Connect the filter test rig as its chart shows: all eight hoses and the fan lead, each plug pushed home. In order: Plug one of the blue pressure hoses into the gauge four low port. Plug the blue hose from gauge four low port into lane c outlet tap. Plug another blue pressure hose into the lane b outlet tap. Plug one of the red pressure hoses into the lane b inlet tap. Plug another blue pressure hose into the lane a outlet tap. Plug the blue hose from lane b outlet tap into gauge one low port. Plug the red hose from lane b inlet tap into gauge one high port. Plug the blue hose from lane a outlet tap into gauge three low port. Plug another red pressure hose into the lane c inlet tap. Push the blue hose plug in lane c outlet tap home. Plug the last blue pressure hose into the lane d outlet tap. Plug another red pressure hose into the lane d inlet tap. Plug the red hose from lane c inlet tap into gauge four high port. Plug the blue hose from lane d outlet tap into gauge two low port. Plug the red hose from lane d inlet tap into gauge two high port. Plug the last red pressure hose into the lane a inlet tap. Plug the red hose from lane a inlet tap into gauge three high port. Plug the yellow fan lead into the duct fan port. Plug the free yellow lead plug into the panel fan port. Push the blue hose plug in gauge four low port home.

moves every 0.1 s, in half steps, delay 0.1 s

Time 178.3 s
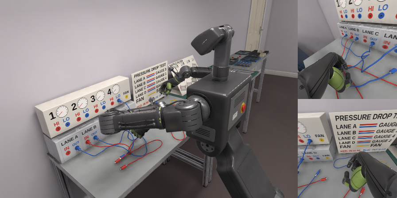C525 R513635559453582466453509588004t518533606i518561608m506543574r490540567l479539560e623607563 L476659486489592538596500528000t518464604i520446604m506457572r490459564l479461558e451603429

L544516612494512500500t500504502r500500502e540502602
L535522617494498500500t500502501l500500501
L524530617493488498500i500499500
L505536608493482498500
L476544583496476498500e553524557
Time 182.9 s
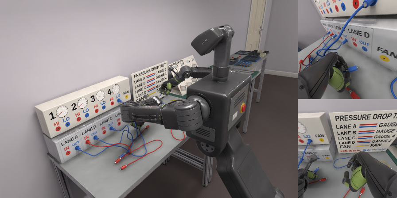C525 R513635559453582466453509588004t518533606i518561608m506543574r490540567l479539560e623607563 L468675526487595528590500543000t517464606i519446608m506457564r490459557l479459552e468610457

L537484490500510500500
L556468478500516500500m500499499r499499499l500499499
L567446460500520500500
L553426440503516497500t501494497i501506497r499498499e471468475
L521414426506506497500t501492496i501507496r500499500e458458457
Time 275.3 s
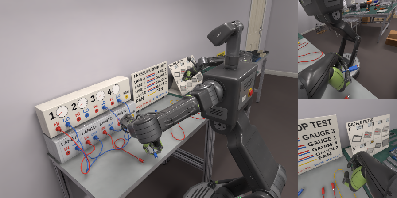C525 R559634620443582490495509599004t517533607i518561608m506543574r490540566l478539559e663592598 L494668447512591460404500473000t518463606i519446608m507455563r490457556l478458551e489598400

hold
hold
hold
hold
hold
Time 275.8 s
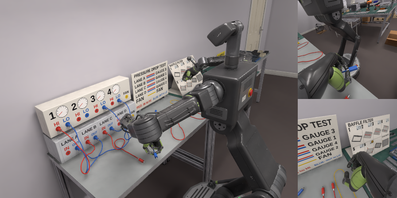C525 R559634620443582490495509599004t517533607i518561608m506543574r490540566l478539559e663592598 L494668447512591460404500473000t518463606i519446608m507455563r490457556l478458551e489598400

hold
hold
hold
hold
hold
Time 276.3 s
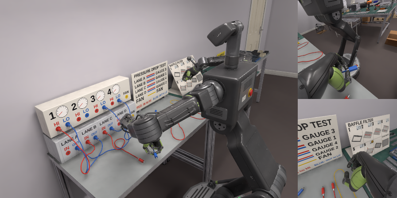C525 R559634620443582490495509599004t517533607i518561608m506543574r490540566l478539559e663592598 L494668447512591460404500473000t518463606i519446608m507455563r490457556l478458551e489598400

hold
hold
hold
hold
hold
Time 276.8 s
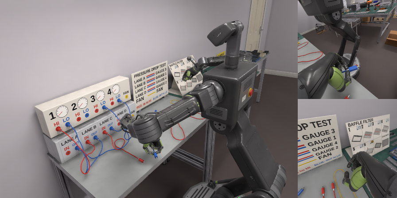C525 R559634620443582490495509599004t517533607i518561608m506543574r490540566l478539559e663592598 L494668447512591460404500473000t518463606i519446608m507455563r490457556l478458551e489598400

hold
hold
hold
hold
hold
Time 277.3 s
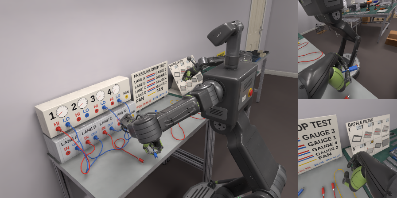C525 R559634620443582490495509599004t517533607i518561608m506543574r490540566l478539559e663592598 L494668447512591460404500473000t518463606i519446608m507455563r490457556l478458551e489598400

hold
hold
hold
hold
hold
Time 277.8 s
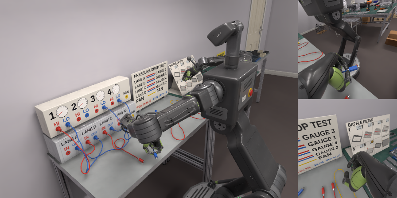C525 R559634620443582490495509599004t517533607i518561608m506543574r490540566l478539559e663592598 L494668447512591460404500473000t518463606i519446608m507455563r490457556l478458551e489598400

hold
hold
hold
hold
hold
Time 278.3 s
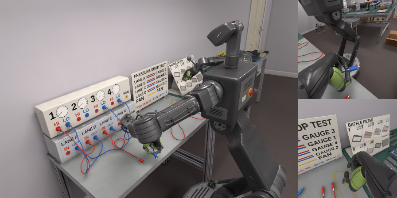C525 R559634620443582490495509599004t517533607i518561608m506543574r490540566l478539559e663592598 L494668447512591460404500473000t518463606i519446608m507455563r490457556l478458551e489598400

hold
hold
hold
hold
hold
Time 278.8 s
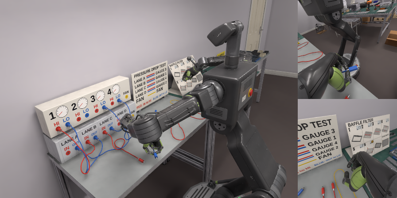C525 R559634620443582490495509599004t517533607i518561608m506543574r490540566l478539559e663592598 L494668447512591460404500473000t518463606i519446608m507455563r490457556l478458551e489598400

hold
hold
hold
hold
hold
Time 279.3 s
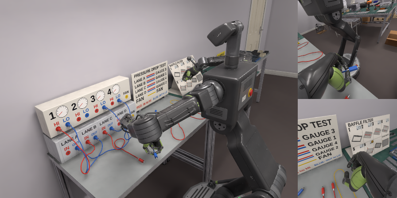C525 R559634620443582490495509599004t517533607i518561608m506543574r490540566l478539559e663592598 L494668447512591460404500473000t518463606i519446608m507455563r490457556l478458551e489598400

hold
hold
hold
hold
hold
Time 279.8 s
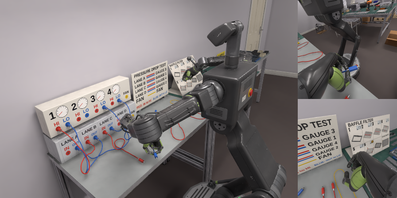C525 R559634620443582490495509599004t517533607i518561608m506543574r490540566l478539559e663592598 L494668447512591460404500473000t518463606i519446608m507455563r490457556l478458551e489598400

hold
hold
hold
hold
hold
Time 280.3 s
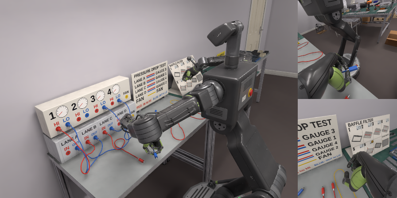C525 R559634620443582490495509599004t517533607i518561608m506543574r490540566l478539559e663592598 L494668447512591460404500473000t518463606i519446608m507455563r490457556l478458551e489598400

hold
hold
hold
hold
hold
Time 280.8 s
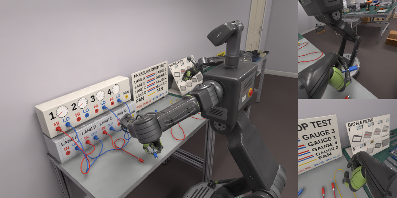C525 R559634620443582490495509599004t517533607i518561608m506543574r490540566l478539559e663592598 L494668447512591460404500473000t518463606i519446608m507455563r490457556l478458551e489598400

hold
hold
hold
hold
hold
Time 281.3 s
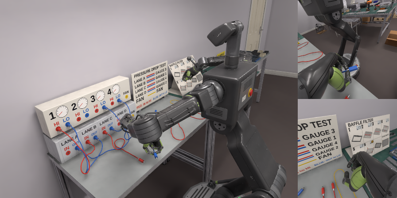C525 R559634620443582490495509599004t517533607i518561608m506543574r490540566l478539559e663592598 L494668447512591460404500473000t518463606i519446608m507455563r490457556l478458551e489598400

hold
hold
hold
L504486521500490500500
L507472545500476500500
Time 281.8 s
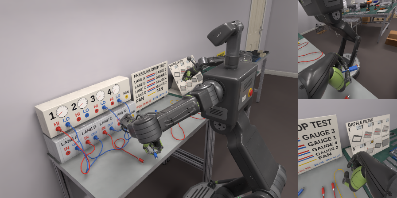C525 R559634620443582490495509599004t517533607i518561608m506543574r490540566l478539559e663592598 L495667449513591460405500470000t518463606i519446608m507455563r490457556l478458551e488598401

L509458568500464500500
L512448582500454500500
L512446588500446500500
L510448584499442501500t501492496i502507496
L509454577499440501500t501491495i502509495
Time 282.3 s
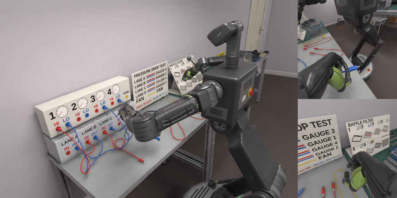C525 R559634620443582490495509599004t517533607i518561608m506543574r490540566l478539559e663592598 L497654471529590468427499432000t518463606i519446608m507455563r490457556l478458551e486597404

L508456572500436503500t501490495i502510495
L508462570500434503500t501489494i500511494
L508466567500434500500t502487493i501511493
L507472565500434500500
L505476564499432501500i500511493
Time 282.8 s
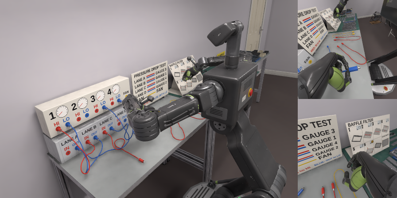C525 R559634620443582490495509599004t517533607i518561608m506543574r490540566l478539559e663592598 L499645491541590488479497402000t517462606i519446607m507455563r490457556l478458551e488595401

L502484561499432501500
L501490559499432501500e494488503
L501496557497434500500e491494514
L500500552499436499500e487502521
L497508549499434499500
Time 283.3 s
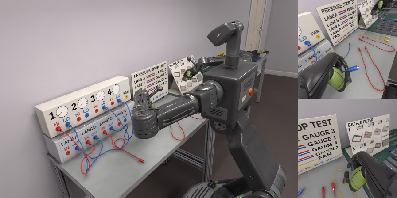C525 R559634620443582490495509599004t517533607i518561608m506543574r490540566l478539559e663592598 L499643508542590512539493408000t517462606i520446607m507455563r490457556l478458551e486594404

L496510548499434499500
L496516545499432499500
L492520544499430496500
L485520539500428494500
L482524533499428496500
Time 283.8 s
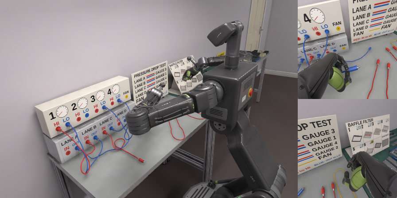C525 R559634620443582490495509599004t517533607i518561608m506543574r490540566l478539559e663592598 L496648521530589534586490450000t517462606i520446607m507455563r490457556l478458551e479600420

L481530529499430496500
L478534523499430493500e488534586
L474536519500430492500e494532578
L468538516502430493500e501536574
L460542513503430492500e505538561
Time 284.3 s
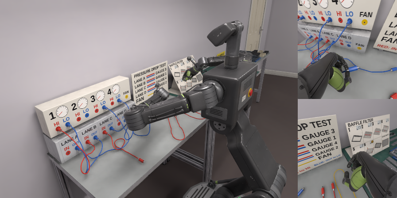C525 R559634620443582490495509599004t517533607i518561608m506543574r490540566l478539559e663592598 L488657529509588547598483513000t517462606i520446607m507455563r490457556l478458551e476609441

L454544510503432492500t501489494i501510494e508538550
L445546505506436492500t502488493i502511493e510534537
L433550502507440493500t502489494i501510494e511530526
L422546505506450495500t502488493i501511493e509524521
L416540510503460497500e508516523
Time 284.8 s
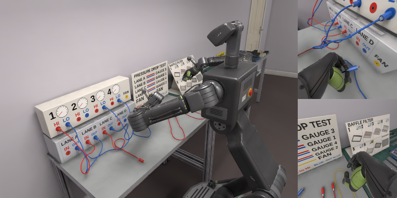C525 R559634620443582490495509599004t517533607i518561608m506543574r490540566l478539559e664592598 L470670531487585550574474563000t517462606i519446607m507455563r490457556l478458551e478618451

L429530512503474500500e505510523
L450518511501488501500
L472506505500496500500
L490498501t502488494i502511494
L499498499t501492496i501507496
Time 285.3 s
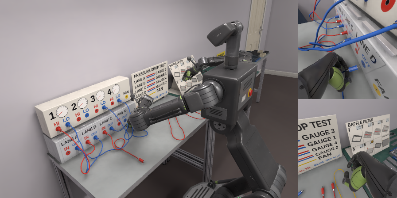C525 R559634620443582490495509599004t517533607i518561608m506543574r490540566l478539559e664592598 L458675534481585549565474571000t517462606i519446607m507455563r490457556l478458551e479619454

Lt501495498i501505498
hold
Lt501494497
hold
hold
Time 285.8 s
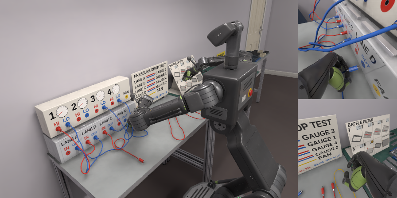C525 R559634621443582490495509599004t517533607i518561608m506543574r490540566l478539559e664592598 L458675534481585549565474571000t517463606i519446608m507455563r490457556l478458551e479619454

hold
Li501506497
hold
hold
hold
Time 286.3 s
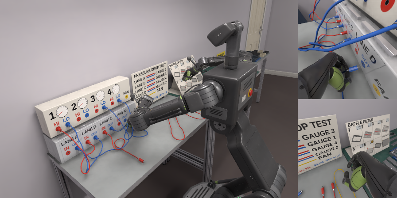C525 R559634620443582490495509599004t517533607i518561608m506543574r490540566l478539559e664592598 L458675534481585549565474571000t517463606i519446608m507455563r490457556l478458551e479619454

hold
hold
hold
hold
hold
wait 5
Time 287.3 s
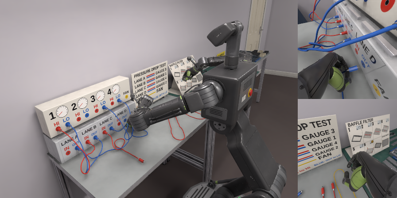C525 R559634620443582490495509599004t517533607i518561608m506543574r490540566l478539559e664592598 L458675534481585549565474571000t517463606i520446608m507455563r490457556l478458551e479619454

hold
L492500500
L482500501
L484500501
L491498503
L494498505
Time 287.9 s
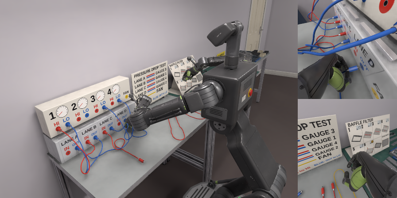C525 R559634620443582490495509599004t517533607i518561608m506543574r490540566l478539559e664592598 L455676534481585549565474571000t517463606i520446608m507455563r490457556l478458551e479619455

L494496505
L497494503
L500488503t501493497
L501486504t502492496i501507496
L501486507t502491495i501509495
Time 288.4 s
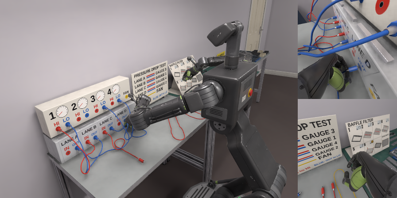C525 R559634620443582490495509599004t517533607i518561608m506543574r490540566l478539559e664592598 L454675536481585549565474571000t517463606i519446608m507455563r490457556l478458551e479619456

Lt502489494i501510494
Lt502488494i502511494
Lt502487493i502512493
L497492503501500501500
hold
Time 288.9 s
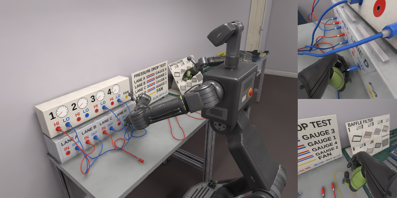C525 R559634620443582490495509599004t517533607i518561608m506543574r490540566l478539559e663592598 L454674536481585549565474572000t517462606i519446608m507455563r490457556l478458551e479619457

hold
hold
L497494506
L495494510
L491492514
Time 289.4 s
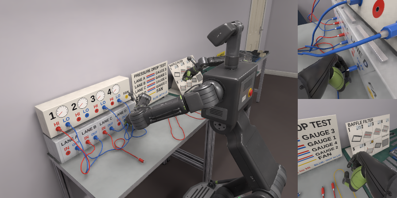C525 R559634620443582490495509599004t517533607i518561608m506543574r490540566l478539559e663592598 L455674537481585548565474572000t517462606i519446608m507455563r490457556l478458551e479619458

L487492515
L485492517
L483490516
L484492515
L485490517
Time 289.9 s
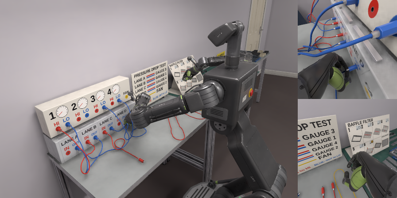C525 R559634620443582490495509599004t517533607i518561608m506543574r490540566l478539559e663592598 L453674538481586548564474572000t517461605i519446608m507455563r490457556l478458551e479619459

hold
L488490514
L493492507
L499492501
L502494496e497494494
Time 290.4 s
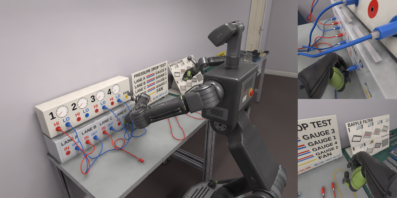C525 R559634620443582490495509599004t517533607i518561608m506543574r490540566l478539559e663592598 L453674538481585548564474572000t516461605i519445608m507455563r490457556l478458551e479619459

L504496493e497494494
L504496493e497496497
hold
Lt503490495i503511493
Lt503488494i503512492
